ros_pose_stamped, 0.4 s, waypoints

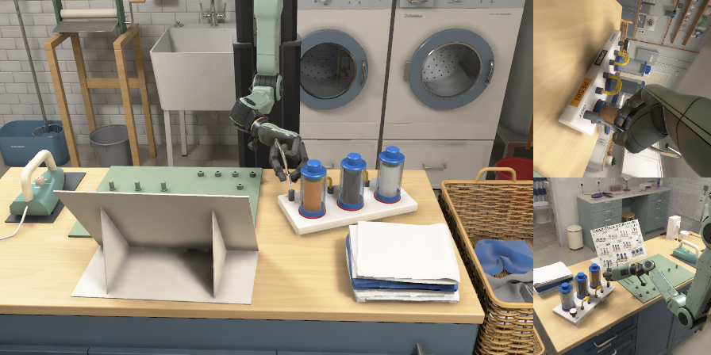R 651 19 974, 90 -3 -43, 9 99 11, 11, tips 20 40 148, 31 71 150, 8 70 149, -13 52 67. Camera 1926 -94 1725, -86 3 -51, 5 100 -2
pose: {position: {x: 0.6507, y: 0.0191, z: 0.9740}, orientation: {x: 0.066, y: 0.843, z: 0.024, w: 0.533}}
gripper: {position: 0.0108}
thumb: {thumb_x: 0.0198, thumb_y: 0.0404, thumb_z: 0.1485}
index: {index_x: 0.0308, index_y: 0.0705, index_z: 0.1497}
middle: {middle_x: 0.0085, middle_y: 0.0700, middle_z: 0.1494}
ring: {ring_x: -0.0134, ring_y: 0.0522, ring_z: 0.0671}

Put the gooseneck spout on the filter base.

pose: {position: {x: 0.6405, y: 0.0264, z: 0.9705}, orientation: {x: 0.034, y: 0.800, z: -0.019, w: 0.598}}
gripper: {position: 0.0000}
thumb: {thumb_x: 0.0214, thumb_y: 0.0540, thumb_z: 0.1446}
index: {index_x: 0.0291, index_y: 0.0640, index_z: 0.1481}
middle: {middle_x: 0.0075, middle_y: 0.0640, middle_z: 0.1469}
ring: {ring_x: -0.0134, ring_y: 0.0523, ring_z: 0.0671}
